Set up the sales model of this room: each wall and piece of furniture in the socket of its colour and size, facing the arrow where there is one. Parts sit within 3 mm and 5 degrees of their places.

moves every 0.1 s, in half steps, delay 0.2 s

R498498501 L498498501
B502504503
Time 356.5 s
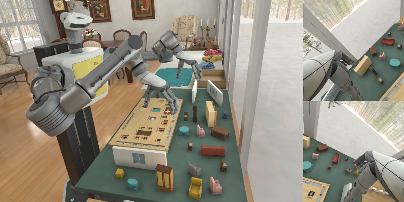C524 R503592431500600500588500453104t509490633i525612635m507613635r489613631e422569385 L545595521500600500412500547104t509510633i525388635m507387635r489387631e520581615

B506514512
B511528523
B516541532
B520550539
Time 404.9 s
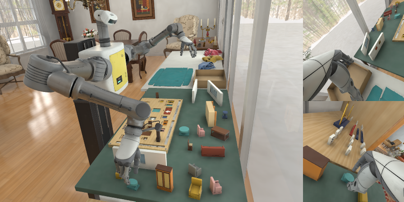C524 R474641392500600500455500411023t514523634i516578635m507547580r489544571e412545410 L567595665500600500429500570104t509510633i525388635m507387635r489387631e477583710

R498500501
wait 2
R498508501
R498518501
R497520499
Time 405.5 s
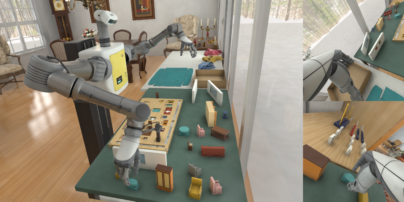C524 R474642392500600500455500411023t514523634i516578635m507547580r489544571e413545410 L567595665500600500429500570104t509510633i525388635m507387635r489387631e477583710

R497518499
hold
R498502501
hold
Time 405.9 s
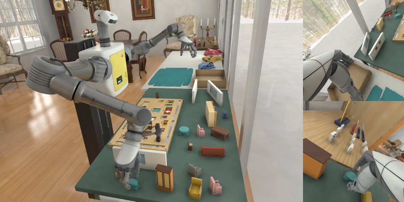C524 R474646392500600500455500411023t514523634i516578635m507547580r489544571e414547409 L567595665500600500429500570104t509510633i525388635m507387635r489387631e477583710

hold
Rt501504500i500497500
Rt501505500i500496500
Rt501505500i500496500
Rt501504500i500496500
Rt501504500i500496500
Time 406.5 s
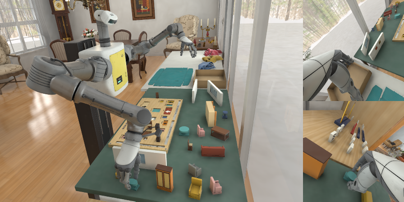C524 R474646392500600500455500411018t515527634i516575635m507547580r489544571e414547409 L567595665500600500429500570104t509510633i525388635m507387635r489387631e477583710

Rt501504500i500496500
Rt501504500i500496500
Rt500499500i500499500
Rt500510497i501490497m500500498r500500499
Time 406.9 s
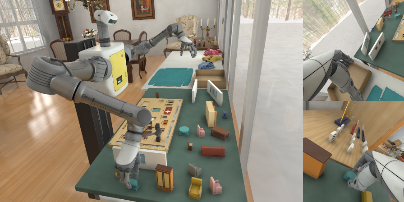C524 R474646392500600500455500411012t515532634i516571636m507547580r489544571e414547409 L567595665500600500429500570104t509510633i525388635m507387635r489387631e477583710

Rt502520493i503480493m500500496r500500497
Rt503528490i505474490
Rt502526490m500500497r500500497
R498492501t502526491i503474490m500500497r500500497
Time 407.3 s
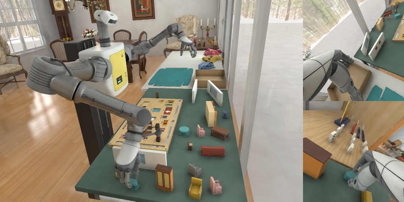C524 R474646392500600500455500411009t516534634i520570635m507547577r489544568e414547409 L567595665500600500429500570104t509510633i525388635m507387635r489387631e477583710

R499476503t502525491m500500497r500500497
R502452514t502525490m500500497r500500497
R508424531500498500500t503526490m500500497r500501497
R515406552t503526490m500500497r500501497
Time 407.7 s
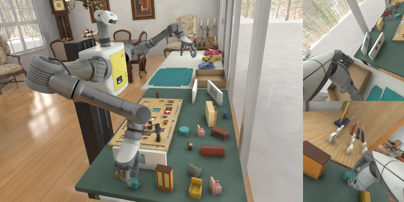C524 R474639394500600500455500410009t516534634i517569635m507548573r489544565e412545410 L567595665500600500429500570104t509510633i525388635m507387635r489387631e477583710

R518400568500498500500t503525491m500500497r500501497
R519410574t503526490m500500497
R519432572501498502500t503526490m500501498r500501498
R521456579501496502500t503526490m500501498
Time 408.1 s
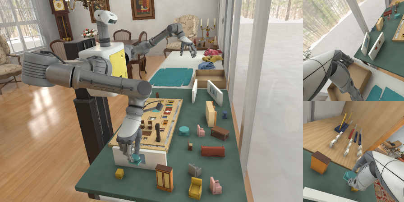C524 R478621406501600500457500410009t516534634i517569635m507548569r489545561e410541411 L567595665500600500429500570104t509510633i525388635m507387635r489387631e477583710

R527474598t503526490r500501499
R533484615500496500500t503526490e592504491
R535488623500494500500t503526490e613500499
R534488626t503526490e626498508
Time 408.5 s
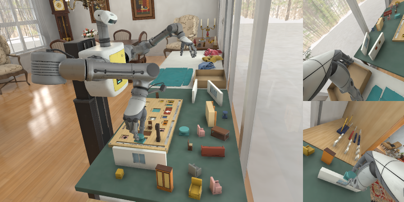C524 R483614426501600499459499409009t516534634i517569635m507549567r489546560e422542410 L567595665500600500429500570104t509510633i525388635m507387635r489387631e477583710

R535488627503496501500t503526490e638484523
R535490627503496501500t503526490e646462543
R534494626503496501500t503526490e647442566
R534504626503494501500t503526490e645434586
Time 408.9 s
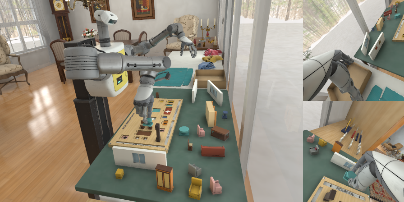C524 R491612452501600499462499407009t516534634i517569635m507549567r489546560e451538415 L567595665500600500429500570104t509510633i525388635m507387635r489387631e477583710

R534516624t503526490e643444603
R533526622501496502500t503526490e637472607
R532530620t503526490
R532532620502496499500t504526490
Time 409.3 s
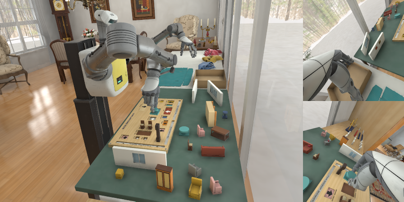C524 R499615479500600498465498406009t516534634i517569635m507549567r489546560e481527435 L567595665500600500429500570104t509510633i525388635m507387635r489387631e477583710

R533532622504496499500t504526490
R531532622504494499500t504526490e589528614
R531530622502494499500t504525490
R534530624t504525491
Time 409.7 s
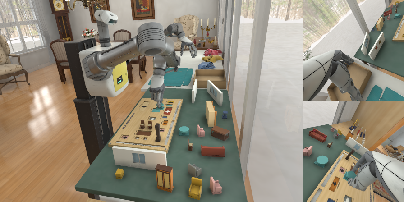C524 R506622504500600498468498405009t516534634i517570635m507549567r489546560e503532459 L567595665500600500429500570104t509510633i525388635m507387635r489387631e477583710

R534532624502496499500t504525491
R533532622502496499500t504525491
R530532620502496499500t504526490
R530536612504496499500t504526490
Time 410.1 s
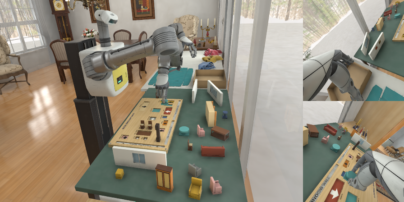C524 R514629533499600497471497404009t516534634i517569635m507549567r489546560e515540484 L567595665500600500429500570104t509510633i525388635m507387635r489387631e477583710

R526544599503496497500t504525491
R517546572t504525491e509538581
R508542539t504525491
R502530514t504526490
